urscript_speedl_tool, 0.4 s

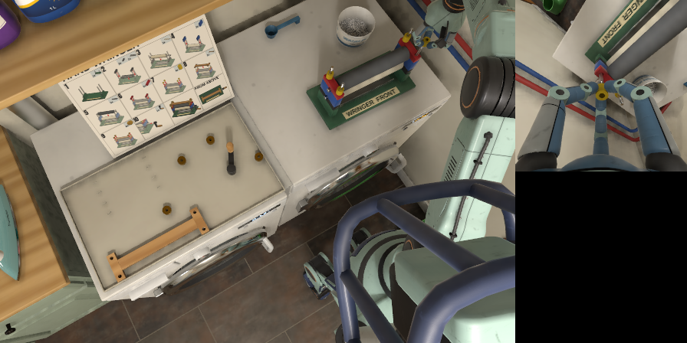R 459 909 645, -2 100 2, -68 -3 74, 13, tips 0 -13 145, 13 6 146, -14 7 146. Base. Camera 1125, 0 96 29, 100 0 0

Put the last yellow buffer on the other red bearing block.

speedl(in_tool([-0.002, 0.000, 0.020, 0.00, 0.00, 0.00]), a=5)
rq_move(255)
set_thumb([0.000, 0.000, 0.000])
set_index([0.000, 0.000, 0.000])
set_middle([0.000, 0.000, 0.000])
set_base([0.000, 0.000, 0.000])
